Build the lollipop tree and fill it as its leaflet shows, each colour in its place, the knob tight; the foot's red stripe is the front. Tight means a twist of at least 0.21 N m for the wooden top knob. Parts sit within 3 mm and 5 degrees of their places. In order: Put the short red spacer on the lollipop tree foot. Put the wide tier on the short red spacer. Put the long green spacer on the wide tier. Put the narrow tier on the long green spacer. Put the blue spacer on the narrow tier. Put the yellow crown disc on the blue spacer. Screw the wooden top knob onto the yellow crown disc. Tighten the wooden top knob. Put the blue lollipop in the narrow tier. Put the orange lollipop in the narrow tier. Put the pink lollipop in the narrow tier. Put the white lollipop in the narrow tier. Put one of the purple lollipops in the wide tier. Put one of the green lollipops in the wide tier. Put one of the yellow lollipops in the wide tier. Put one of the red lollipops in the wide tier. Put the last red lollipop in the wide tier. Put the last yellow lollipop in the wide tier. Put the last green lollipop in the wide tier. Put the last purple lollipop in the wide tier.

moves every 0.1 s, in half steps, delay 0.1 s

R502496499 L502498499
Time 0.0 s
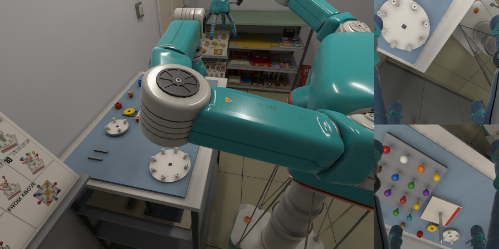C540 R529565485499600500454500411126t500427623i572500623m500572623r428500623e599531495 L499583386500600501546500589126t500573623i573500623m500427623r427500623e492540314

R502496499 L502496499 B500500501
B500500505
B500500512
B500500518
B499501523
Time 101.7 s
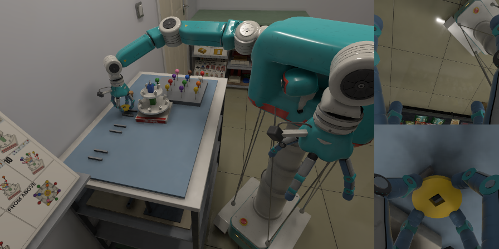C540 R417636459500600499513501599045t500471622i529500622m500530622r471500622e481561486 L555584317500600500430500571126t500573623i573500623m500427623r427500623e621540287

R513412501502498499500
R523404500502496499500
R529400500500494500500
R534398501498494501500
R539398500500494500500
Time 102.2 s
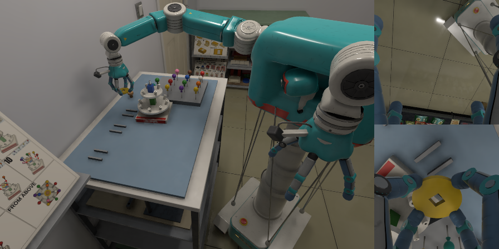C540 R422614459500600499510501600045t500471622i529500622m500529622r471500622e485551492 L555584317500600500430500571126t500573623i573500623m500427623r427500623e621540287

R549406497499492498500
R569428496499492498500
R586456497500494500500
R595484497500494500500
R590506494
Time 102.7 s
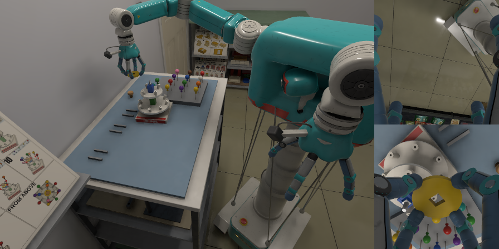C540 R442596457499600499502501600045t500471622i529500622m500529622r471500622e497539506 L555583317500600500430500571126t500573623i573500623m500427623r427500623e621540287

R569514496499496498500
R547512498
R525504500
hold
hold
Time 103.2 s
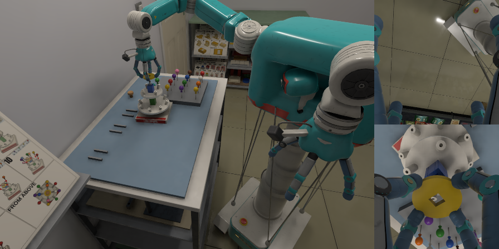C540 R454598457500600499501501600045t500471622i529500622m500529622r471500622e502537510 L555584317500600500430500571126t500573623i573500623m500427623r427500623e621540287

hold
hold
R500512500
R500526500
R502530499
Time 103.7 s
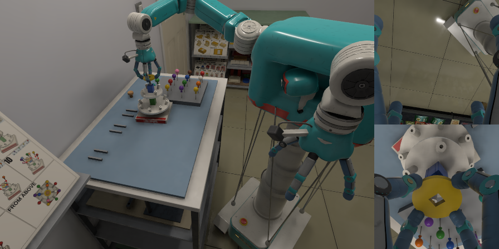C540 R453601457500600499501501600045t500471622i529500622m500529622r471500622e502537510 L555583317500600500430500571126t500573623i573500623m500427623r427500623e621540287

R502526499
R501520502
R501514502
hold
hold
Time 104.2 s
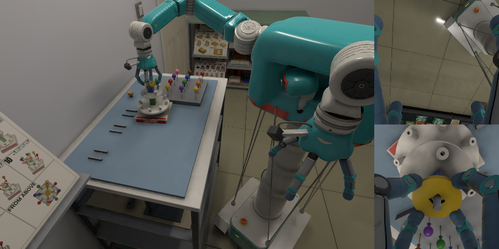C540 R453607456500600499501501600045t500471622i529500622m500529622r471500622e501538510 L555584317500600500430500571126t500573623i573500623m500427623r427500623e621540287

hold
R501498502
R501500502500496500500
hold
hold
hold
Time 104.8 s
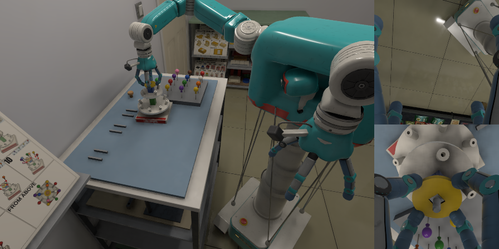C540 R453608456500600499499501600046t500471622i530500622m500530623r471500622e501538509 L555584317500600500430500571126t500573623i573500623m500427623r427500623e621540287

Rt500515494i478500491m500477491r522500491
R502496499t500501500i499500500m500499500r501500500
Rt500499500i501500500m500501500r499500500
Rt500498500i502500500m500502500r498500500
Rt500497500i503500500m500503500r497500500
Rt500493500i507500500m500507500r493500500
Rt500493500r493500500
R501496502
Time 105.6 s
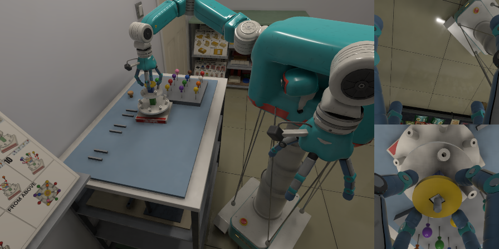C540 R453608456500600499499501600058t500465623i536500623m500536623r465500623e501538509 L555584317500600500430500571126t500573623i573500623m500427623r427500623e621540287

hold
hold
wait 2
R501484502
R501460502
R484454519
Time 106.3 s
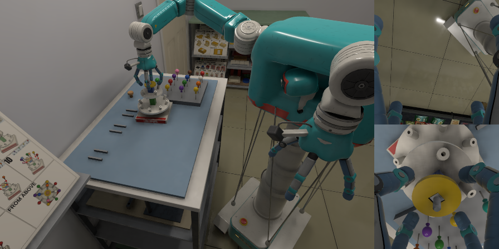C540 R453607456500600499499501600064t500461623i539500623m500539623r461500623e501538510 L555584317500600500430500571126t500573623i573500623m500427623r427500623e621540287

R455470547
R434490570
R426504578
R426512578
R426518578
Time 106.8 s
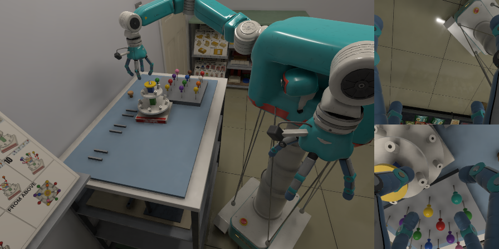C540 R440601470500600499499501600064t500461623i539500623m500539623r461500623e501538509 L555583317500600500430500571126t500573623i573500623m500427623r427500623e621540287

R427530574
R432546570
R441558564e461536463
R449566555
R459558540
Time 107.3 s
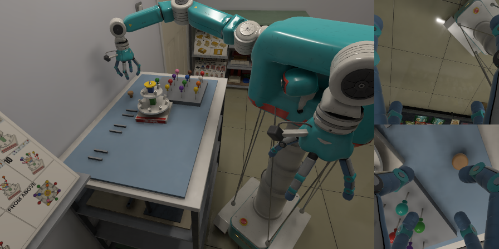C540 R421613490501600499499501600064t500461623i539500623m500539623r461500623e491547502 L555584317500600500430500571126t500573623i573500623m500427623r427500623e621540287

R471546531
R482526519
hold
hold
hold
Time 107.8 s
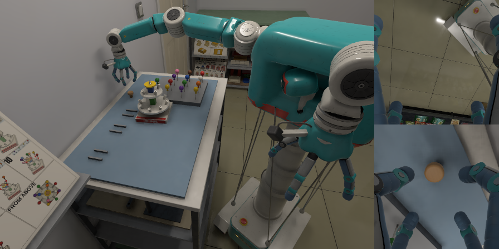C540 R414624496500600499499501600064t500461623i539500623m500539623r461500623e485556494 L555584317500600500430500571126t500573623i573500623m500427623r427500623e621540287

R501496502
hold
hold
R504522501i499500500m500498500r501500500
R506548500t500509498i486500497m500486497r514500497
R506560500t500503500i497500500m500497500r503500500
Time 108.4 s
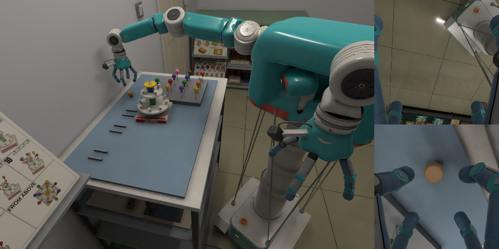C540 R414626497500600499499501600064t500461623i539500623m500539623r461500623e485557495 L555583317500600500430500571126t500573623i573500623m500427623r427500623e621540287

R506560500t500509499i488500498m500488498r512500498
R505552503t500519494i475500490m500474490r525500490
R502542501t500499501i503500501m500503501r497500501
R500522500
Ri518500506m500518505r483500506
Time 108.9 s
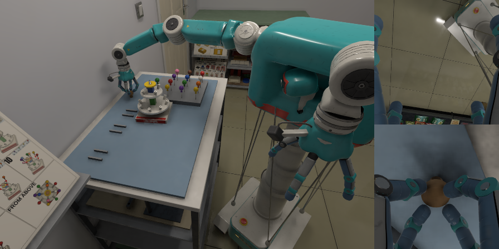C540 R415641497500600499499501600027t500477620i518500618m500518618r482500617e484564493 L555584317500600500430500571126t500573623i573500623m500427623r427500623e621540287

R501498502i508500502m500509502
Rm500503501r497500501
Rm500501500
hold
Rt500508500i491500500m500491500r509500500
Rt500512500i488500500m500488500r513500500
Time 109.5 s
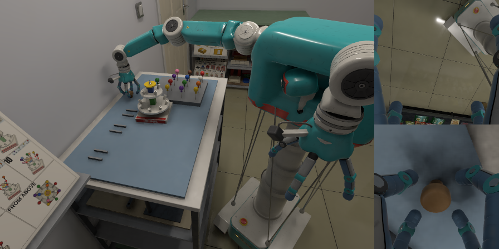C540 R415643497500600499499501600056t500466623i534500623m500535623r465500623e484565493 L555584317500600500430500571126t500573623i573500623m500427623r427500623e621540287

Rt500512500i488500500m500488500r513500500
Rt500511500i488500500m500488500r512500500
Rt500508497i487500495m500487495r513500495
Rt500502500i497500500m500496500r504500500
Rt500510495i485500493m500485493r515500493
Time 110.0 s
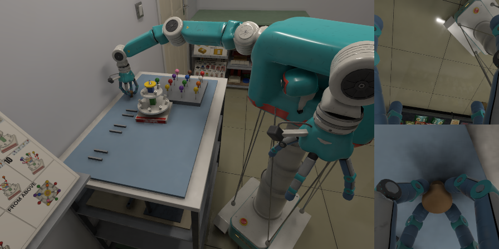C540 R415642497500600499499501600027t500480623i520500623m500521624r480500624e484565493 L555584317500600500430500571126t500573623i573500623m500427623r427500623e621540287

Rt500521488i470500482m500470482r530500481
Rt500530478i459500466m500459465r541500465
Rt500529480i461500468m500460467r540500467
Ri461500467
Rm500460467r540500467
Rm500460466r540500466
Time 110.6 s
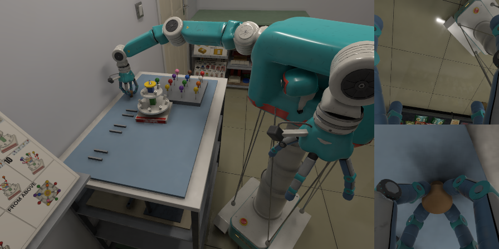C540 R415642497500600499499501600024t500482622i519500623m500519623r482500623e484565493 L555584317500600500430500571126t500573623i573500623m500427623r427500623e621540287

hold
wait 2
R502484499
R504460499
R506448498500492500500
R509450494500480500500
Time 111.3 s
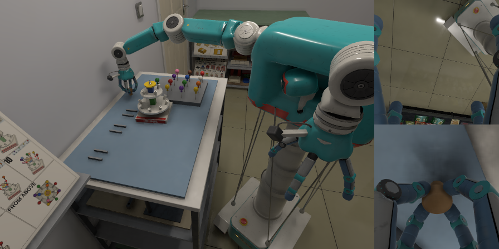C540 R416637496500600499498501600024t500482622i519500622m500519623r482500622e485562494 L555584317500600500430500571126t500573623i573500623m500427623r427500623e621540287

R510456491500470500500
R511456489500464500500
R515456488500464500500
R515454486498464501500
R515454486498464501500
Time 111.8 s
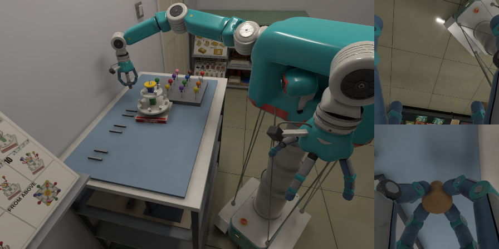C540 R419626493500600500468500595024t500482622i519500622m500519623r482500622e488553499 L555584317500600500430500571126t500573623i573500623m500427623r427500623e621540287

R515456488500464500500
R515454488500462500500
R515456488500464500500
R515456486500464500500
R516458483499464498500
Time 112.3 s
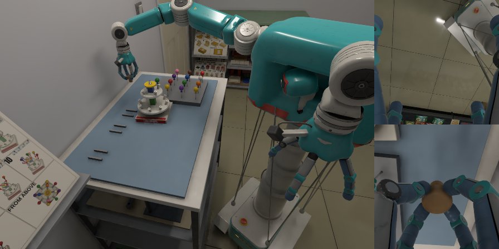C540 R423614489500600499437500578024t500482622i519500622m500519623r482500622e492547503 L555584317500600500430500571126t500573623i573500623m500427623r427500623e621540287

R518462483499464498500
R520464480500464500500
R521468480500464500500
R523468479500464500500
R525472477500464500500
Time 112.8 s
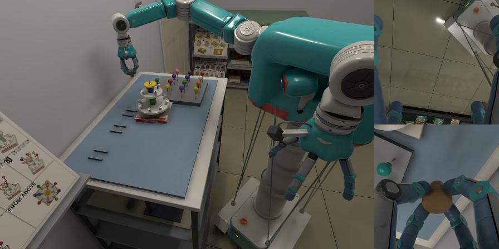C540 R428605484500600500414500552024t500482622i519500622m500519623r482500622e496543506 L555584317500600500430500571126t500573623i573500623m500427623r427500623e621540287

R525474477498464501500
R524476475498464501500
R528478474500464500500
R530482471500462500500
R530484471499464498500
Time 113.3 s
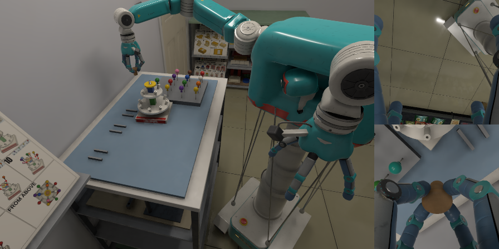C540 R435599476499600499402500519024t500482622i519500622m500519623r482500622e500539508 L555584317500600500430500571126t500573623i573500623m500427623r427500623e621540287

R531486469499464498500
R531488469500464500500
R533488468500464500500
R533488468500464500500
R533488468498464501500i460500466r540500467
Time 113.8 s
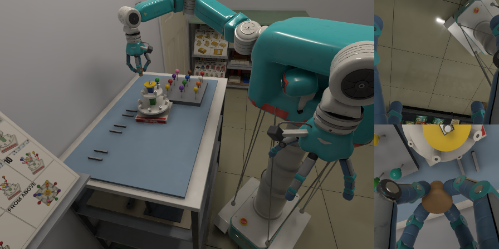C540 R443597468500600500401500484024t500482622i519500622m500519623r482500622e502537510 L555584317500600500430500571126t500573623i573500623m500427623r427500623e621540287

R533488468498464501500
R533488468500464500500
R531488469500466500500
R526490474499470498500
R520492482499478498500
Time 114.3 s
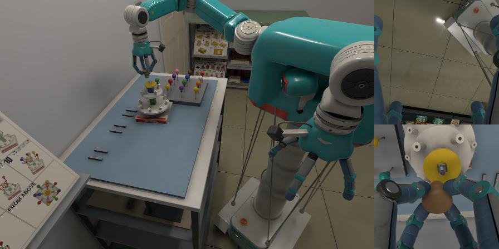C540 R451594459500600499412499452024t500482622i518500622m500519623r482500622e503536510 L555584317500600500430500571126t500573623i573500623m500427623r427500623e621540287

R512494491500488500500
hold
hold
R500496500500500500500
hold
R501502502
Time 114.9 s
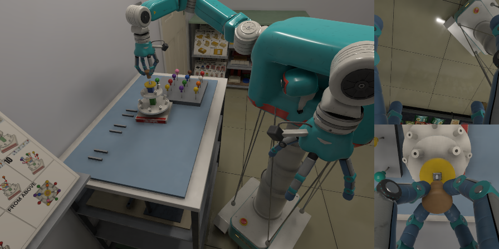C540 R453594457500600500416500445024t500482622i518500622m500519623r482500622e503536510 L555584317500600500430500571126t500573623i573500623m500427623r427500623e621540287

R502514501
R502520501499500502500
R502516501
R501512502500500500500
R501512502
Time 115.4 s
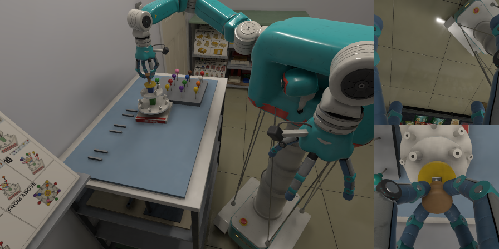C540 R454598457499600499417499445024t500482622i518500622m500519623r482500622e503536511 L555584317500600500430500571126t500573623i573500623m500427623r427500623e621540287

R501508502
hold
R502496501
hold
hold
R502496501500544500500
